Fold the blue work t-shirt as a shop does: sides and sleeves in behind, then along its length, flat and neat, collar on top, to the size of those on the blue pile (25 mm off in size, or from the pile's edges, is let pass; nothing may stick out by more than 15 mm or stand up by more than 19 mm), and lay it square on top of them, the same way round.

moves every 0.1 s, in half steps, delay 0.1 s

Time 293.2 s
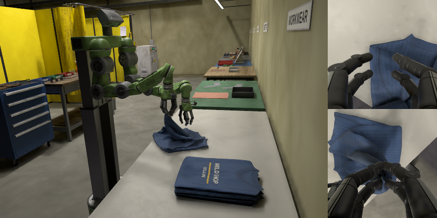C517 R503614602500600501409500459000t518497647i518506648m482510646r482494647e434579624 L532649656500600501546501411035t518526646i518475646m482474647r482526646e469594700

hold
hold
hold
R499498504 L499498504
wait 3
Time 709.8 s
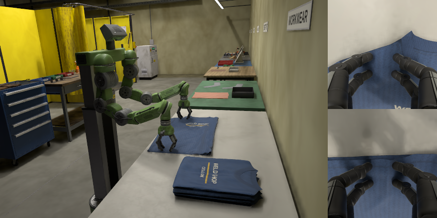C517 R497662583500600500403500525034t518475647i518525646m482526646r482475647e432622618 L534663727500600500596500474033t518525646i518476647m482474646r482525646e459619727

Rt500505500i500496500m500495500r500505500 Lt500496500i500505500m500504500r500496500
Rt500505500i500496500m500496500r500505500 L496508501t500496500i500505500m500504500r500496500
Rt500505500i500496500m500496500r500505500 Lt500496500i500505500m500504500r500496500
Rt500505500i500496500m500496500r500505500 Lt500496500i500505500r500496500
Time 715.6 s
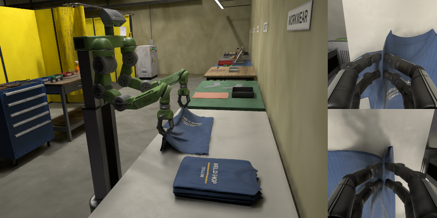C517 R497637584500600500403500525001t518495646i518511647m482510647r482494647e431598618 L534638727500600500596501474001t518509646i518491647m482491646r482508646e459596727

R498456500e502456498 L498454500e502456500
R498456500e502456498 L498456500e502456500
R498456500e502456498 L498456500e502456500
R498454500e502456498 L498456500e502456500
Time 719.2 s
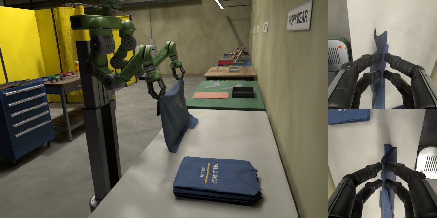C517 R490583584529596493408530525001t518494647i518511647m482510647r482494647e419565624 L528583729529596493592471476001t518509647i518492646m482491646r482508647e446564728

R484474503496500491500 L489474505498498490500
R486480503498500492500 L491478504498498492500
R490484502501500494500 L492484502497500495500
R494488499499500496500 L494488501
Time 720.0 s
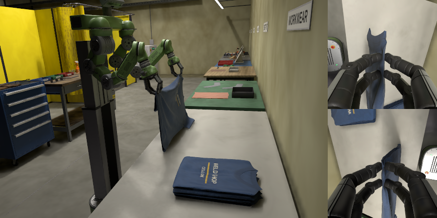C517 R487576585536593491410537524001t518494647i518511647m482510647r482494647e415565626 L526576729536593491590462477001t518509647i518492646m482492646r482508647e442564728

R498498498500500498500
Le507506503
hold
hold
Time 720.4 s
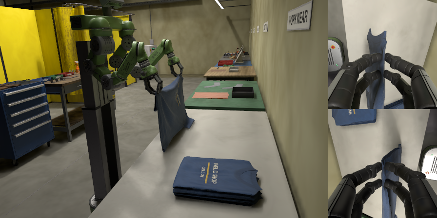C517 R487576585536593491410538524001t518494647i518511647m482510647r482494647e415566626 L526576729536593491590463477001t518509647i518492646m482492646r482508647e443565728

hold
Le511508502
hold
hold
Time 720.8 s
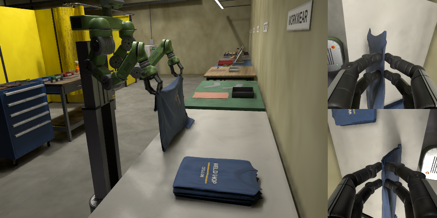C517 R487576585536593491410538524001t518494647i518511647m482510647r482494647e415566626 L526576729536593491590463477001t518509647i518492646m482492646r482508647e443566728

hold
B496500500
B485500500
B470500500
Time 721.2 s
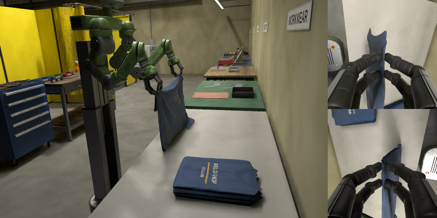C517 R487577585536593491410537524001t518494647i518511647m482510647r482494647e415566626 L526577729536593491590463477001t518509647i518492646m482492646r482508647e443566728

B456500500
L481490506 B447500500
B442500500
B443500500
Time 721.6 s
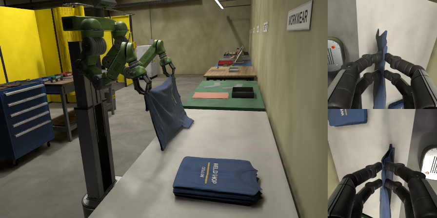C517 R468576590536593491410538524001t518494647i518511647m482510647r482494647e398566631 L507576735536593491590463477001t518509647i518492646m482492646r482508647e426566732

B448500500
R512504497 B458500500
B471500500
B486500499
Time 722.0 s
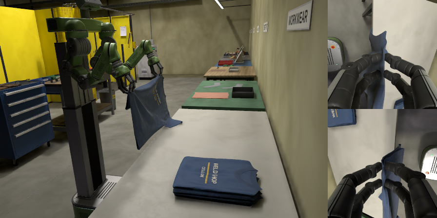C517 R446576596537592490411538524001t518494647i518511647m482510647r482494647e377566636 L485575741537592491590462477001t518509647i518492646m482492646r482508647e406566738

hold
hold
hold
hold
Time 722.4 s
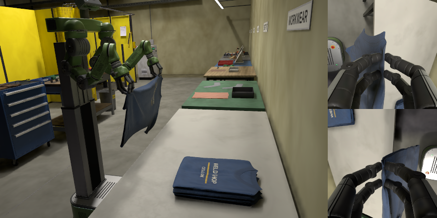C517 R447577596536593491410537524001t518494647i518511647m482510647r482494647e374566637 L486576740536593491590463477001t518509647i518492646m482492646r482508647e403566739

hold
hold
hold
L500500500
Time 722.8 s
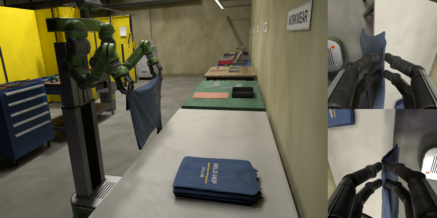C517 R446576596537593491411538524001t518494647i518511647m482510647r482494647e374566637 L485576741536593491590462477001t518509647i518492646m482492646r482508647e402566739

hold
hold
hold
hold
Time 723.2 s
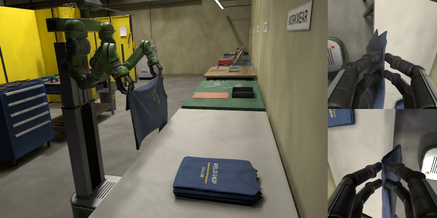C517 R446576596536593491410537524001t518494647i518511647m482510647r482494647e374566637 L486576740536593491590463477001t518509647i518492646m482492646r482508647e403566739

hold
hold
hold
hold
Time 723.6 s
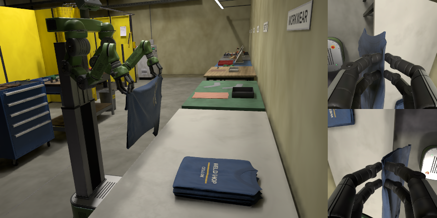C517 R446576596536593491410538524001t518494647i518511647m482510647r482494647e374566637 L485576741536593491590462477001t518509647i518492646m482492646r482508647e402566739

hold
hold
hold
hold
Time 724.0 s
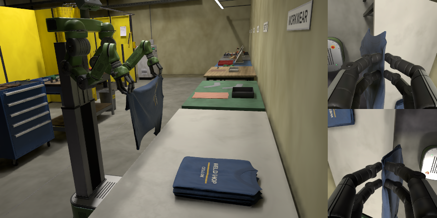C517 R446576596536593491410538524001t518494647i518511647m482510647r482494647e374566637 L485576740536593491590463477001t518509647i518492646m482492646r482508647e403566739

hold
hold
hold
hold
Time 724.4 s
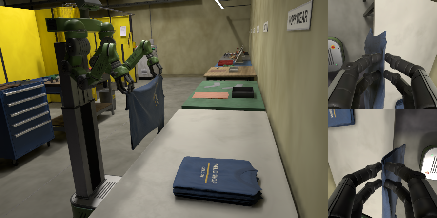C517 R446576596536593491410538524001t518494647i518511647m482510647r482494647e374566637 L485576741536593491590463477001t518509647i518492646m482492646r482508647e403566739

hold
hold
hold
hold
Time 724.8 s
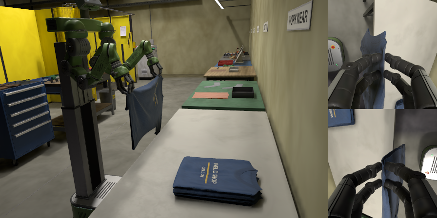C517 R446576596536593491410538524001t518494647i518511647m482510647r482494647e374566637 L485576740536593491590463477001t518509647i518492646m482492646r482508647e403566739

hold
hold
hold
hold
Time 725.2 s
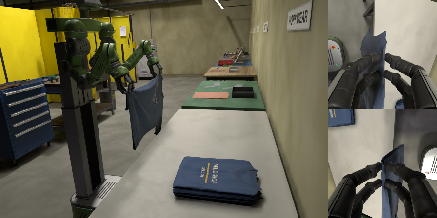C517 R446576596536593491410538524001t518494647i518511647m482510647r482494647e374566637 L485576740536593491590463477001t518509647i518492646m482492646r482508647e403566739

R498504500 L498504500
R496512501e500514500 L496512501e500514500
R496522501e500524500 L496522501e500524500
R498534500e500534500 L498532500e500534500
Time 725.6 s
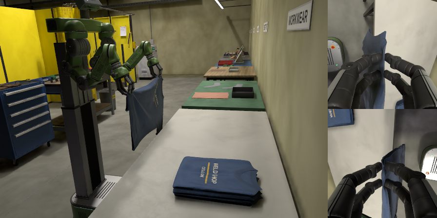C517 R446578596536593491410538524001t518494647i518511647m482510647r482494647e374567637 L485578740536593491590463477001t518509647i518492646m482492646r482508647e402567739

R498542500e500540500 L498540500e500540500
R498550500e498550500 L498550500e498548500
R498548500e498550500 L498548500e498548500
R496546501e500546500 L498546500e500548500
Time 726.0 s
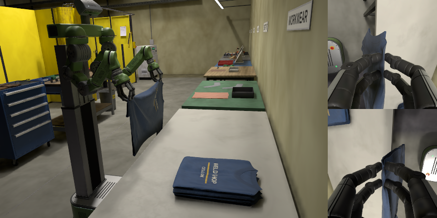C517 R446588596536593491410538524001t518494647i518511647m482510647r482494647e374576637 L485588740536593491590463477001t518509647i518492646m482492646r482508647e402576739

R496542501e500544500 L496542501e500544500
R496542501e500544500 L496542501e500544500
R498542500e500542500 L498540500e500544500
R498540500e500540500 L498540500e502542500
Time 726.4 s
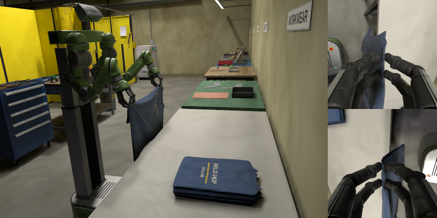C517 R446598596536593491410538524001t518494647i518511647m482510647r482494647e373585637 L485598740536593491590462477001t518509647i518492646m482492646r482508647e402586739

R498540500e500542500 L498540500e500542500
R498538500e502542500 L498538502e500540500
R498540500e500542500 L496540501e500542500
R498538500e500540500 L496540501e500542500
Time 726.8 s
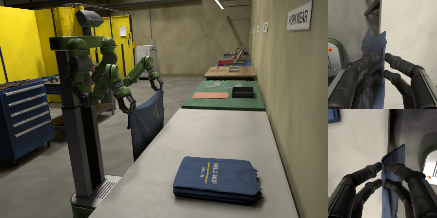C517 R446606596536593491410538524001t518494647i518511647m482510647r482494647e374594637 L485606741536593491590463477001t518509647i518492646m482492646r482508647e402594739

R496540501e500542500 L498540500e500542500
R496540501e500542500 L498540500e500540500
R498540500e500542500 L498540500e500542500
R498538500e500540500 L498538500e500540500
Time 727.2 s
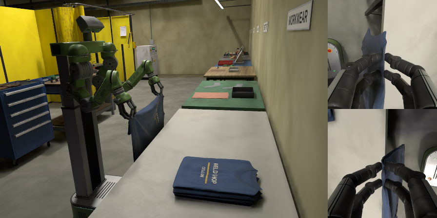C517 R446615596536593491410538524000t518494647i518511647m482510647r482494647e373603637 L485615740536593491590463477001t518509647i518492646m482492646r482508647e402603739

R498536500e500538500 L498536500e500538500
R498536500e500538500 L496536501e500538500
R498538500e500540500 L496538501e500540500
R496538501e500540500 L498538502e500540500
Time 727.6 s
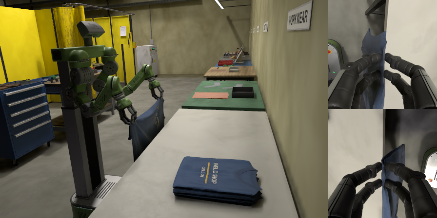C517 R446624596536593491410538524000t518494647i518511647m482510647r482494647e374612637 L485624740536593491590463477001t518509647i518492646m482492646r482508647e402612739

R496536501e500538500 L498534502e502536500
R498528500e502532500 L498526500e502532500
R498518500e503524497 L498518500e504524501
R498508500e502510500 L498508500
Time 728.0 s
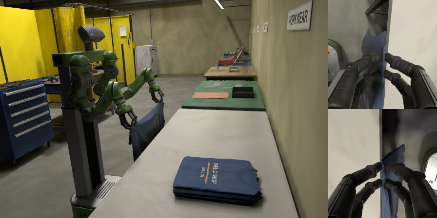C517 R446631596536593491410538524000t518494647i518511647m482510647r482494647e374619637 L485631740536593491590462477001t518509647i518492646m482492646r482508647e402619739

Re500502498 Le500504500
hold
hold
hold
B502500500
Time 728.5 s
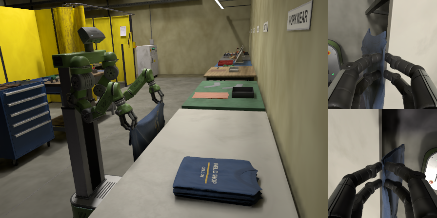C517 R446631596536593491410538524000t518494647i518511647m482510647r482494647e374621637 L485631740536593491590462477001t518509647i518492646m482492646r482508647e403621739

B511500501
B524500502
B538500503
B547501503
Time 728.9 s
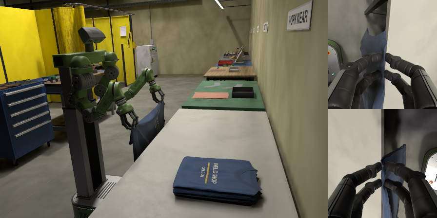C517 R449630596537592491411538523000t518494647i518511647m482510647r482494647e378621636 L488630740537592491590462477001t518509647i518492646m482492646r482508647e407621738

B551501503
B550501503
B543500503
B531500503
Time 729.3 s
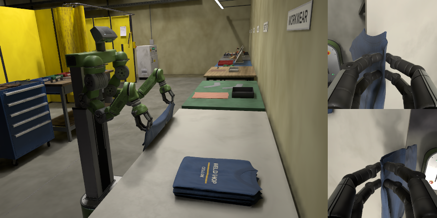C517 R472632591536593491410537523000t518494647i518511647m482510647r482494647e399621631 L510632735536593491590463478001t518509647i518492646m482492646r482508647e426621733

B517500502
hold
hold
hold
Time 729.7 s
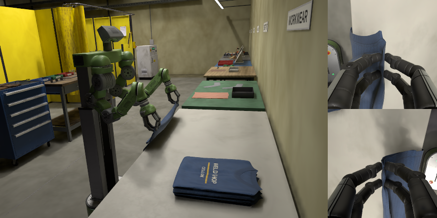C517 R481632589536593491410537522000t518494647i518511647m482510647r482494647e407621629 L518631734536593491590463479001t518509647i518492646m482492646r482508647e434621731

hold
hold
hold
hold
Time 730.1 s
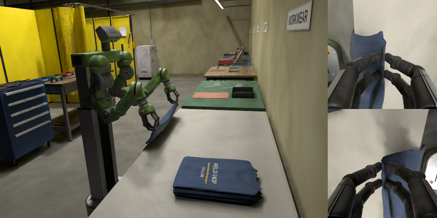C517 R480631589537593491410538522000t518494647i518511647m482510647r482494647e407621629 L517631734537593491590462479001t518509647i518492646m482492646r482508647e435621731

hold
hold
R500498500 L500498500
R504498499 L504498499
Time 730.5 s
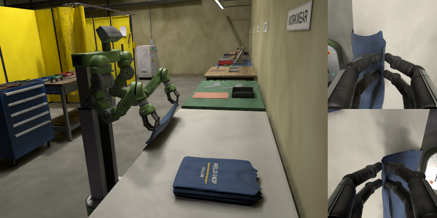C517 R480631589537593491410538522000t518494647i518511647m482510647r482494647e408621629 L517631734537593491590462479001t518509647i518492646m482492646r482508647e435621731

R507496496 L507496496
R509492496500500498500 L511492495500500498500
R513490495499500496500 L515490495499500496500
R517488494 L517488494
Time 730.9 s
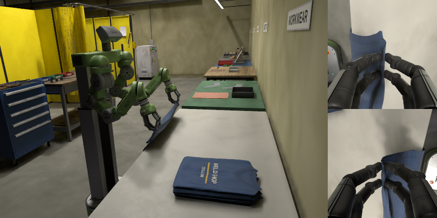C517 R482631589537593491410538522000t518494647i518511647m482510647r482494647e409620628 L519631733537593491590462479001t518509647i518492646m482492646r482508647e436621731

R523486491499502496500 L521486491499502496500
R526484488499502496500 L526484490499502494500
R530484487499500494500 L532484489499500494500
R532482489499500494500 L534482488499500494500
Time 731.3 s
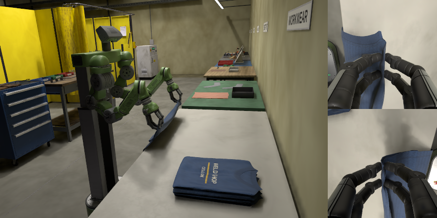C517 R487628587539592490411540523000t518494647i518511647m482510647r482494647e413620625 L524628732539592490589460478001t518509647i518492646m482492646r482508647e441620732

R536480488499500494500 L536480488499502494500
R540476487499500494500 L540478487499502494500
R542476485496500493500 L544476486498500492500
R546476484496502493500 L548476485498500492500
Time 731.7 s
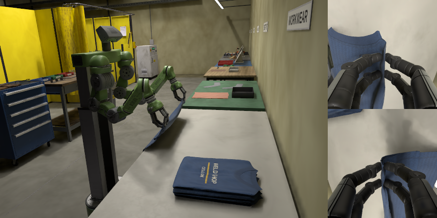C517 R495624584542590490413543522000t518494647i518511647m482510647r482494647e420618621 L532624729542590489587457478001t518509647i518492646m482492646r482508647e448619731

R550476485498502492500 L550474485498500492500
R552472485498500492500 L552474485498500492500
R554472486498500490500 L554474484496500491500
R556472486498500490500 L556472486498500490500
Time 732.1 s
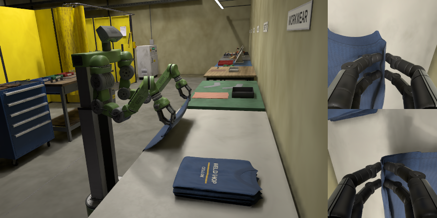C517 R506619580546588488415547522000t518494647i518511647m482510647r482494647e428616617 L543619725546588488585453478001t518509647i518492646m482492646r482508647e458617731

R556472486498500490500 L558470485498500490500
R558470485498500490500 L558470485498500490500
R560470485498500490500 L560470485498500490500
R560470485498500490500 L560470485498500490500
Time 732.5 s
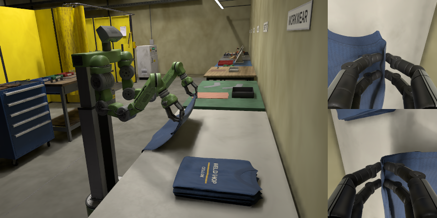C517 R519614577551585487418553521000t518494647i518511647m482510647r482493647e438613613 L556614722551585487582447479001t518509647i518492646m482492646r482508647e468613730

R560470485498500490500 L560470485498500490500
R560470485496500491500 L561472487498500490500
R560472485496500491500 L563472486498500490500
R560474485498502490500 L560474485496500491500
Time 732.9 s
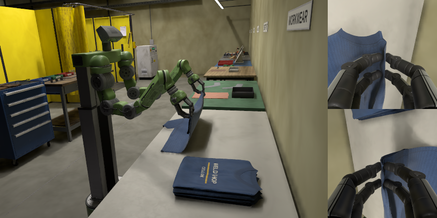C517 R533608573556582486421558520000t518494647i518511646m482510647r482493647e447608609 L570608718556582486579443479001t518509647i518492646m482492646r482508647e478608729

R560476485498502490500 L560476485496500491500
R558476485498500490500 L558476485498500490500
R556478486498500492500 L556476486498500490500
R556480484498500492500 L554478486498500492500
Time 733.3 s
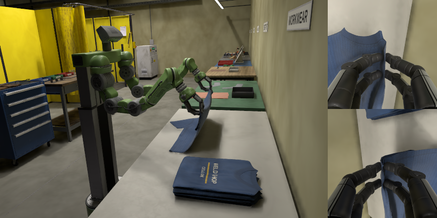C517 R547603570560578485424562520000t518494647i518511646m482510647r482493647e455602606 L584603715560578484576438481001t518509647i518492646m482492646r482509647e487603727

R554480486498500492500 L554482486498500492500
R550482487498500492500 L552482486498500492500
R548482487496500493500 L549484489498500492500
R545484488496500493500 L545484490498498492500
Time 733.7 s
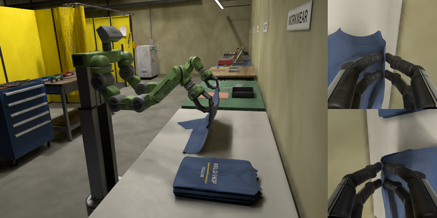C517 R559599567564576484427565519000t518494647i518511646m482510647r482493647e462596604 L596599712563576483573434481001t518509647i518493646m482492646r482509647e493596726

R541486491 L541486491
R537488490499500494500 L537486490499500494500
R533488491499500494500 L533488493
R531490491499500494500 L529490494499500494500
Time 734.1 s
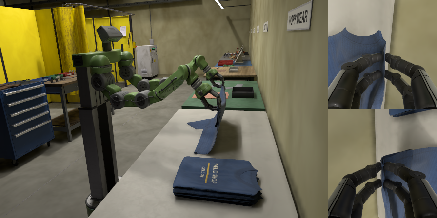C517 R569596564566573483429568518000t518494647i518511646m482510647r482493647e467590603 L606596709566573483571432482001t518509647i518493646m482492646r482509647e498590725

R525490492 L525490494
R521492495499500496500 L521492495499500496500
R516492497 L518492496
R512494497 L512494497
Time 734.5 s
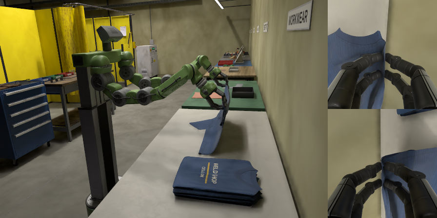C517 R575594563568571483431570518000t518494647i518510646m482510647r482493647e470585602 L612595708568571482569430482001t518509647i518493646m482492646r482509647e501585724

R507496496500500498500 L508494498
R504494499 L502496500500500498500
L498498500
hold
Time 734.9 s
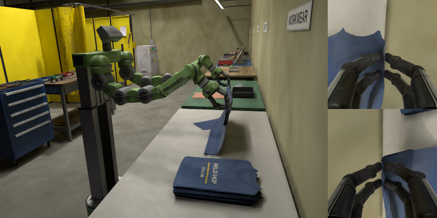C517 R578594562569571483431571517000t518494647i518510646m482510647r482493647e471583602 L615594707568571482569430483001t518509647i518493646m482492646r482509647e502583724

hold
hold
hold
hold
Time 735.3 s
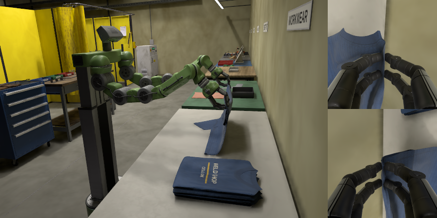C517 R578594562569571483432571517000t518494647i518510646m482510647r482493647e471583602 L615594707568571482569429483001t518509647i518493646m482492646r482509647e502583724

hold
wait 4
R496500501
R496502501 L494500501
R494506501 L492506502
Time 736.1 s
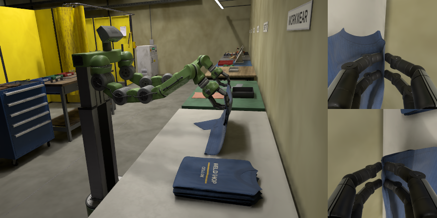C517 R578594562569571483432571517000t518494647i518510646m482510647r482493647e471583602 L615594707568571482569429483001t518509647i518493646m482492646r482509647e502583724

R492510502 L491510504
R488516503 L489514505
R486518503 L486516503502500498500
R484522503 L484522503
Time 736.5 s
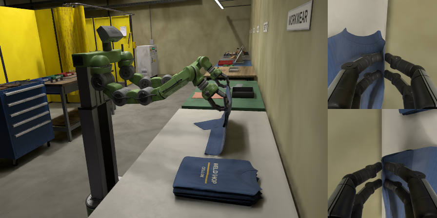C517 R577597562569571483432571517000t518494647i518510646m482510647r482493647e470586602 L613597708568571482569429483001t518509647i518493646m482492646r482509647e501586724

R482522502 L482524504
R479524505 L477524507
R475526506 L473526508
R469526509 L467526509
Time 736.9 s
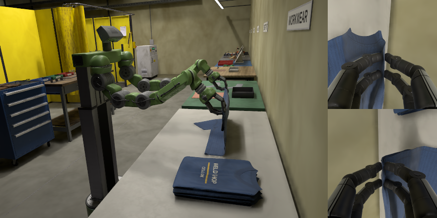C517 R573602563569571483432571517000t518494647i518510646m482510647r482493647e467592603 L610602708569570483568429482001t518509647i518493646m482492646r482509647e498593724

R463526510 L463526510
R459524511 L461526509
R457526511 L459526509
R457526511 L457526511
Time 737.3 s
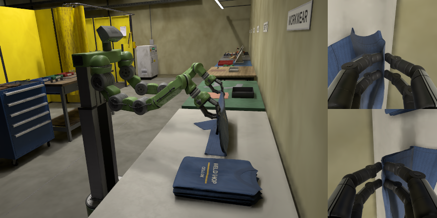C517 R566608565569570482432571517000t518494647i518510646m482510647r482493647e462601605 L603608710569570483568429482001t518509647i518493646m482492646r482509647e493602725

R457526511 L457524511
R457528509 L457528511
R459532509 L459532511
R459532511 L459534511
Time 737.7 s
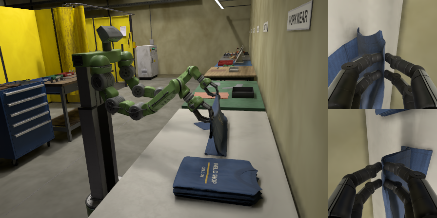C517 R557614567569570482432571517000t518494647i518510646m482510647r482493647e456610607 L594614713569570483568429482001t518509647i518493646m482492646r482509647e486610727

R459532511 L459532509
R459530511 L459530511
R461528509 L461528511
R463526508 L463526510
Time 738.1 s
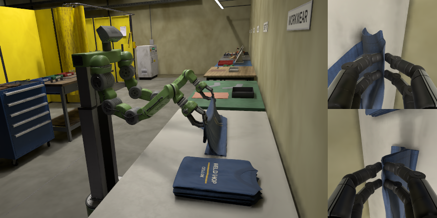C517 R549621569569570482432571517000t518494647i518510646m482510647r482493647e448617610 L586621715569570483568429482001t518509647i518493646m482492646r482509647e478618728

R463526510 L463526510
R467526509 L467524507
R471524506 L471524506
R473522506 L475522508
